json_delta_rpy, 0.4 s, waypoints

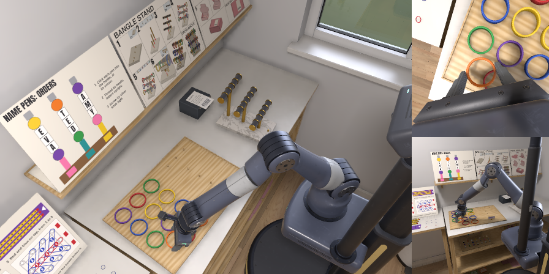R 469 422 852, 31 15 -94, 60 -80 7, 66. Base. Camera 90 815 2078, 34 -54 -77, -85 -53 0

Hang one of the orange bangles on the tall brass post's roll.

{"arm": {"position": {"x": 38.6, "y": -136.8, "z": 34.1}, "rotation": {"roll": -22.0, "pitch": -0.8, "yaw": 0.4}, "grip": 0.52}, "base": {"forward": 0.0, "left": -0.1, "turn_left": 0.0}}
